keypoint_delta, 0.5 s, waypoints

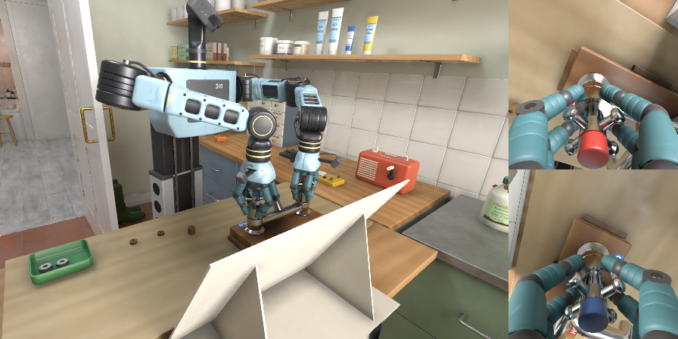R 19 338 641, 0 100 1, -90 0 44, 17, tips 19 -17 129, 19 17 129, -19 18 130, -19 -18 130. L 161 341 752, 0 100 0, -44 0 -90, 17, tips 20 15 129, 19 -18 131, -19 -18 130, -19 18 130. Base. Camera 446, 2 34 94, 100 -5 0

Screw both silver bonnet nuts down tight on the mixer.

R501500500472499494528499507t499519491i500469482m500466481r500533481 L499499499496501529506501473t498480490i501536478m501535480r501465479 B500500500
